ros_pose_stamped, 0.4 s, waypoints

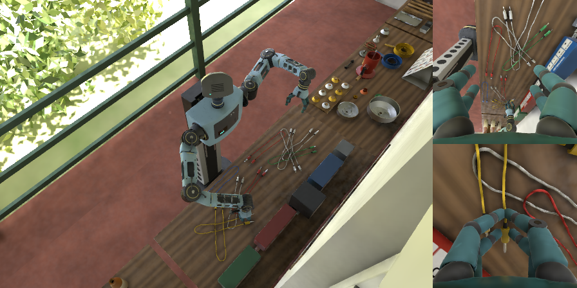R 466 -233 835, -2 -4 -100, -86 52 0, 0, tips 19 -6 132, 19 5 132, -19 12 131, -19 -12 131. L 300 411 1135, 4 -25 -97, 98 17 0, 88, tips 19 52 131, 19 -52 131, -19 -52 131, -19 52 131. Base. Camera 824 -714 2594, -40 35 -85, 71 70 -5
right_pose: {position: {x: 0.4660, y: -0.2335, z: 0.8349}, orientation: {x: 0.491, y: -0.871, z: 0.013, w: 0.020}}
right_gripper: {position: 0.0000}
right_thumb: {thumb_x: 0.0185, thumb_y: -0.0057, thumb_z: 0.1319}
right_index: {index_x: 0.0186, index_y: 0.0049, index_z: 0.1321}
right_middle: {middle_x: -0.0186, middle_y: 0.0125, middle_z: 0.1311}
right_ring: {ring_x: -0.0186, ring_y: -0.0118, ring_z: 0.1310}
left_pose: {position: {x: 0.3003, y: 0.4111, z: 1.1353}, orientation: {x: 0.637, y: 0.760, z: -0.085, w: 0.098}}
left_gripper: {position: 0.0878}
left_thumb: {thumb_x: 0.0186, thumb_y: 0.0520, thumb_z: 0.1314}
left_index: {index_x: 0.0186, index_y: -0.0519, index_z: 0.1309}
left_middle: {middle_x: -0.0186, middle_y: -0.0520, middle_z: 0.1309}
left_ring: {ring_x: -0.0186, ring_y: 0.0517, ring_z: 0.1310}
base: {forward: 0.0000, left: 0.0000, turn_left: 0.000}

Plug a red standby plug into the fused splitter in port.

right_pose: {position: {x: 0.4745, y: -0.2502, z: 0.9550}, orientation: {x: 0.290, y: -0.957, z: 0.008, w: 0.013}}
right_thumb: {thumb_x: 0.0185, thumb_y: 0.0180, thumb_z: 0.1176}
right_index: {index_x: 0.0186, index_y: -0.0283, index_z: 0.1087}
right_middle: {middle_x: -0.0186, middle_y: -0.0190, middle_z: 0.1122}
right_ring: {ring_x: -0.0186, ring_y: 0.0192, ring_z: 0.1122}
left_pose: {position: {x: 0.2999, y: 0.4112, z: 1.1354}, orientation: {x: 0.637, y: 0.760, z: -0.084, w: 0.098}}
left_gripper: {position: 0.0883}
left_thumb: {thumb_x: 0.0186, thumb_y: 0.0523, thumb_z: 0.1314}
left_index: {index_x: 0.0186, index_y: -0.0523, index_z: 0.1309}
left_middle: {middle_x: -0.0186, middle_y: -0.0524, middle_z: 0.1308}
left_ring: {ring_x: -0.0186, ring_y: 0.0523, ring_z: 0.1309}
base: {forward: 0.0000, left: 0.0002, turn_left: 0.000}
